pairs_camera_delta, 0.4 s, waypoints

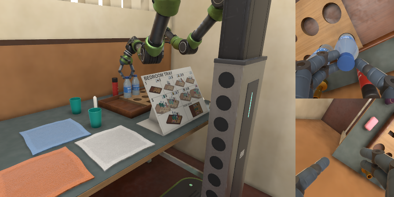R 115 -364 1649, 1 95 31, -5 31 -95, 51, tips 0 -35 145, 12 34 147, -12 34 147. L -144 -154 1360, 3 95 31, -96 11 -24, 23, tips 0 25 145, 12 -17 147, -12 -15 146. Base. Camera 448, 0 -95 -31

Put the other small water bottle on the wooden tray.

R: position x=+0 y=+0 z=+0 grip=+1 thumb thumb_x=+0 thumb_y=+0 thumb_z=+0 index index_x=+0 index_y=+0 index_z=+0 middle middle_x=+0 middle_y=+0 middle_z=+0 | L: position x=+0 y=+0 z=+0 grip=+33 thumb thumb_x=+0 thumb_y=+12 thumb_z=+0 index index_x=+0 index_y=-17 index_z=-1 middle middle_x=+0 middle_y=-23 middle_z=+0 | base forward=+0 left=+0 turn_left=+0.0
